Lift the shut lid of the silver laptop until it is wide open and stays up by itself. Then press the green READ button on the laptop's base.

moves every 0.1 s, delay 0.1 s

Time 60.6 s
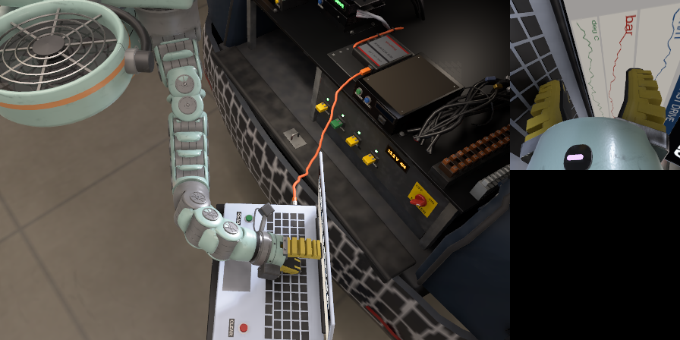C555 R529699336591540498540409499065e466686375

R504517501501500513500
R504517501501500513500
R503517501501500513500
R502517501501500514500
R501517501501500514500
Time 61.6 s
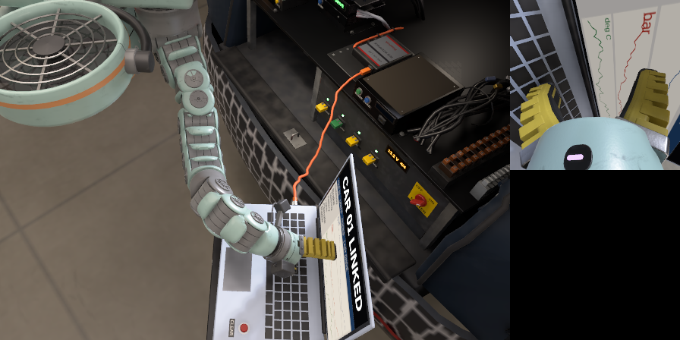C555 R533701336574567498567426498079e475676373

R499518502501500515500
R500518502501500515500
R501518502501500515500
R500518503501500513500
R498518503
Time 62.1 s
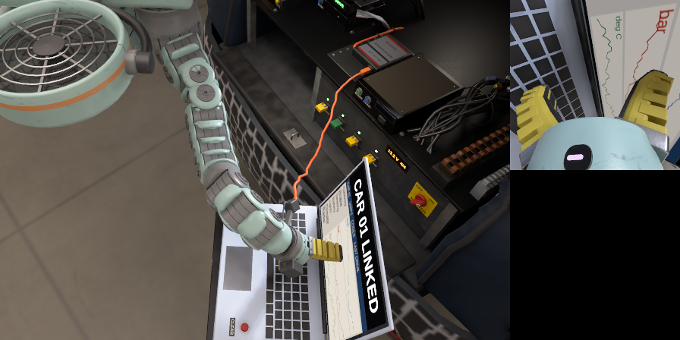C555 R534703336561579498579439498085e483669372

hold
hold
R496517503501500504500
R495517503501500501500
R495517503501500498500
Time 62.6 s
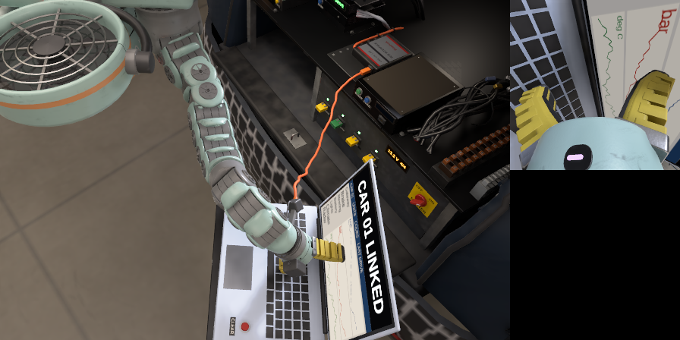C555 R534703336558581498581442498086e484668373

R495516503501500497500
R496516503501500497500
R496516503501500496500
R495515503501500495500
R492516503501500495500
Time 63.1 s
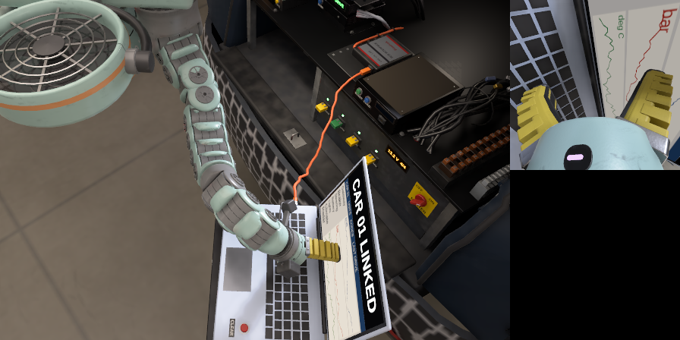C555 R532703336565576498576435498084e480672373

R490516503
R487517503
R485517503
R483517503
R482518503
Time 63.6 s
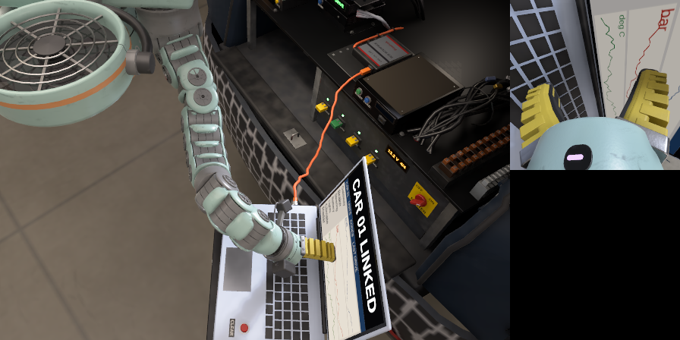C555 R531702336568574498574432499080e476674373

R484518502
R486518502
hold
hold
R486519502
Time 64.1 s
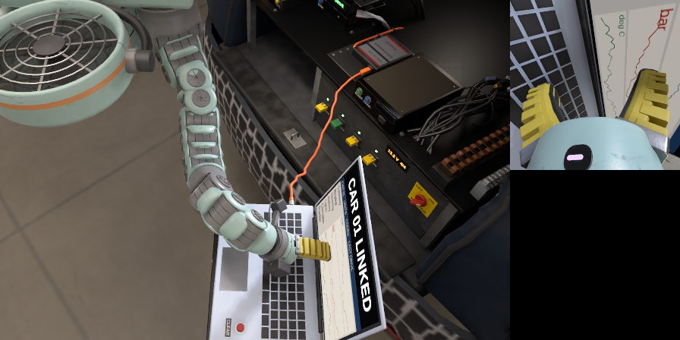C555 R529702336568573498573432499079e474675373

R485521502
R484521502
R484522503501501502500
R485522503501501504500
R485522503502501506500
